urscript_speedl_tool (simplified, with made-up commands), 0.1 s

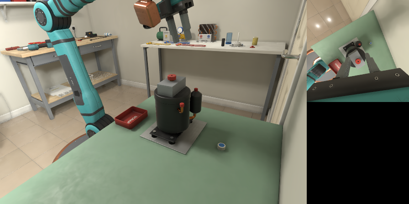R 86 79 590, 25 96 -12, 60 -25 -76, 44. Camera 407, -3 46 89, 100 7 0

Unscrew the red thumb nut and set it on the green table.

speedl(in_tool([-0.097, 0.033, 0.056, 0.42, -0.42, 1.37]), a=5)
rq_move(153)
